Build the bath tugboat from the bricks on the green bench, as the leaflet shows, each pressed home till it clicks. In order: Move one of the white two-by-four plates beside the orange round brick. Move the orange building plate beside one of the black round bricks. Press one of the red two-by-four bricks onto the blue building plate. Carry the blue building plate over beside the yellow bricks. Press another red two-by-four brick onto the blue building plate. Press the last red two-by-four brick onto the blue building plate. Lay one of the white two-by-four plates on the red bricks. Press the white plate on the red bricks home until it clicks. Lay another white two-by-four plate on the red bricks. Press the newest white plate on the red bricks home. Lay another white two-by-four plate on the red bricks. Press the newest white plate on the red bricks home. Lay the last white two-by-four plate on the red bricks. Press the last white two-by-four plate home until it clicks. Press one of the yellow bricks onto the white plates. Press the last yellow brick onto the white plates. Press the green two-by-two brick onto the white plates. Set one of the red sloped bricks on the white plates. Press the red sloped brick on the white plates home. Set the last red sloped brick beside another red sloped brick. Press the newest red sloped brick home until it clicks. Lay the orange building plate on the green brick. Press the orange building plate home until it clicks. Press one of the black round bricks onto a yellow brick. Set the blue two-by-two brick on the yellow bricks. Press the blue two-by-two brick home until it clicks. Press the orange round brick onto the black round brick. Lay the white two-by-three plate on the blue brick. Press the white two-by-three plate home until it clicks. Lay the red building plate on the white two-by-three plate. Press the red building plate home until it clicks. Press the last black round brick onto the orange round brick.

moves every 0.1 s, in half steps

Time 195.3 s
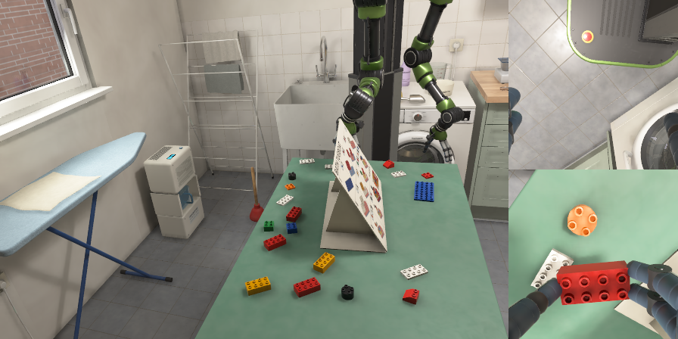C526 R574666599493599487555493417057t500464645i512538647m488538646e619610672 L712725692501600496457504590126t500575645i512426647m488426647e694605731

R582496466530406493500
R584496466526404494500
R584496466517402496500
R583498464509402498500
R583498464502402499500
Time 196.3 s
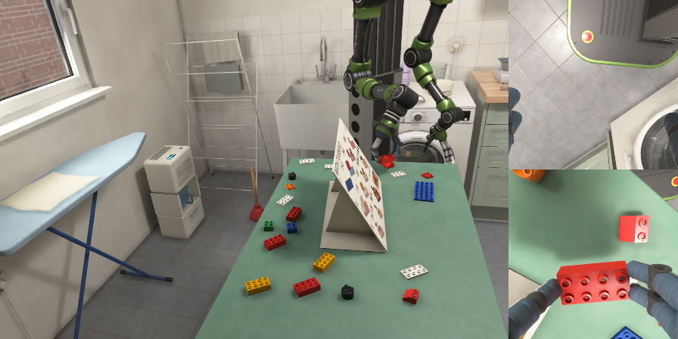C526 R610665583499600502590500544057t500464645i512538647m488538646e604610673 L712724692501600496457504590126t500575645i512426647m488426647e694605731

R603500422499402498500
R603502405499406498500
R599504386499414496500
R575510368499430496500
R538520355499450496500
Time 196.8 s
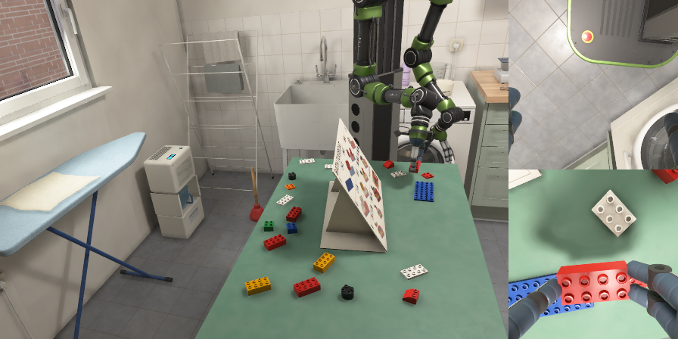C526 R630667561499600502546499589057t500464645i512538647m488538646e607613658 L712725692501600496457504590126t500575645i512426647m488426647e694605731

R501534367499470498500
R475552397499490498500
R467550439
R476534472
hold
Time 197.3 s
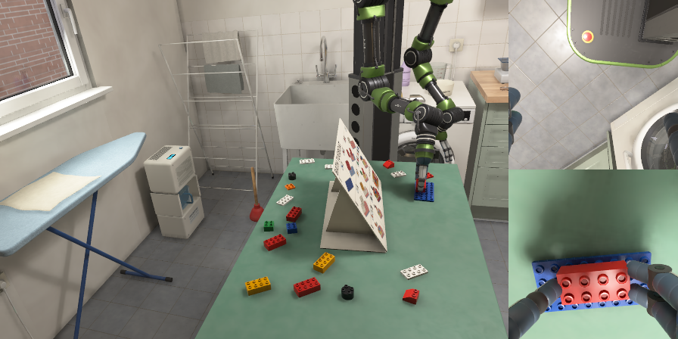C526 R627675543499600502539498592057t500464645i512538647m488538646e612613642 L712724692501600497457504590126t500575645i512426647m488426647e694605731

R496502499498504500500
R498500501498502500500
hold
hold
R498500501
